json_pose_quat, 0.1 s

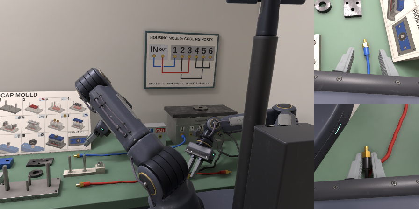R 296 13 17, -35 56 -75, 84 54 0, 17. L 550 405 81, 13 67 -73, 98 -20 0, 48. Base. Camera -525 389 526, 93 -26 -25, -26 -97 4
{"right": {"position": [0.296, 0.013, 0.017], "rotation": [0.309, -0.450, -0.820, -0.172], "gripper": 0.017}, "left": {"position": [0.550, 0.405, 0.081], "rotation": [0.232, -0.721, -0.589, -0.282], "gripper": 0.048}, "base": [0.000, 0.000, 0.000]}

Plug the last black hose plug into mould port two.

{"right": {"position": [0.297, 0.014, 0.024], "rotation": [0.305, -0.454, -0.819, -0.172], "gripper": 0.000}}
